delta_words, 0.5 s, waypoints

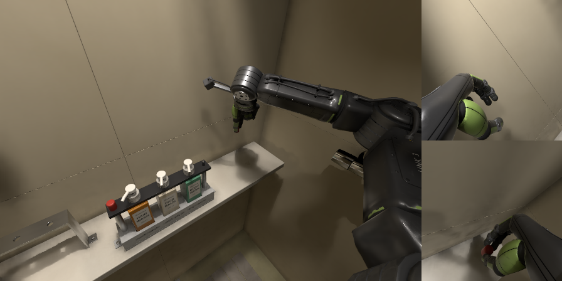R 90 356 548, -8 100 4, 32 -1 95, 11, tips 15 32 124, 24 59 126, 6 59 124, -10 41 57, -22 41 52. L -295 -116 232, -7 97 25, 25 26 -93, 30, tips 15 -24 124, 24 -69 125, 6 -69 125, -10 -41 66, -21 -39 60. Base. Head -27 37. Camera 545, 0 61 80, 100 0 0

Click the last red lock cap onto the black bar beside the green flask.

R left 60 up 40 near 80 cw 1 close 11t502511497i498492498m500496498r499501499l500501500 L down 1 cw 1 open 1t500500500i500500500r500500500l500500499 B500500500 E501500
